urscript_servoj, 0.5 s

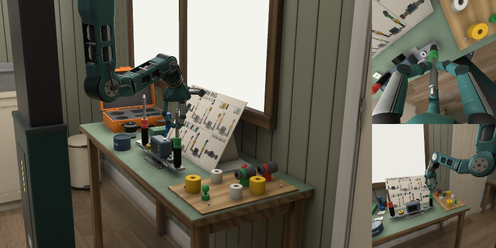R joints -18 -7 113 8 -67 168, 386 114 189, 0 1 -100, -88 -48 0, 8, tips 0 -14 151, 10 6 151, -10 6 151. Torso joints 836. Base. Camera -346 -1297 635, 46 85 -27, 88 -48 0
servoj([-0.3059, -0.1145, 1.9710, 0.1448, -1.1707, 2.9370])
rq_move(241)
set_thumb([0.000, -0.014, 0.151])
set_index([0.010, 0.006, 0.151])
set_middle([-0.010, 0.006, 0.151])
set_torso([0.836])
set_base([0.000, 0.000, 0.0000])

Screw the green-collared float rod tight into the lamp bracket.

servoj([-0.2062, -0.0675, 1.9279, 0.4565, -1.3362, 2.4232])
rq_move(240)
set_thumb([0.000, -0.015, 0.151])
set_index([0.012, 0.006, 0.151])
set_middle([-0.011, 0.006, 0.151])
